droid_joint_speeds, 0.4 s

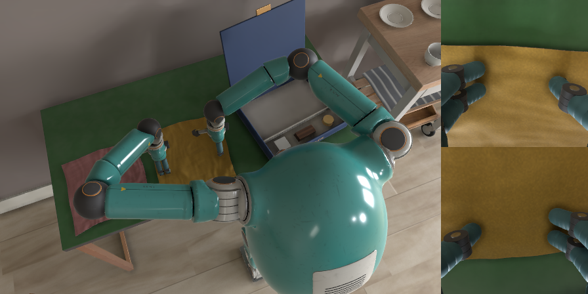R joints 127 8 -98 83 103 -66 100, 371 170 17, 2 0 -100, 100 -6 2, 63, tips 0 -40 146, 12 40 147, -12 40 147. L joints 64 103 -59 125 -89 68 39, 363 383 17, -3 0 -100, 100 -5 -3, 60, tips 0 41 145, 12 -35 148, -12 -36 148. Torso joints 412. Base. Camera -190 314 1151, 43 -12 -90, -31 -95 -2

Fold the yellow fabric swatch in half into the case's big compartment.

[0.01, 0.00, 0.00, 0.01, 0.00, 0.00, 0.01, 0.51, 0.000, 0.000, 0.000, 0.000, 0.000, 0.000, 0.000, 0.000, 0.000, 0.00, 0.01, 0.00, 0.01, 0.00, -0.01, 0.00, 1.00, 0.000, -0.083, -0.018, 0.000, 0.053, -0.023, 0.000, 0.054, -0.023, 0.000, 0.000, 0.000, 0.000]
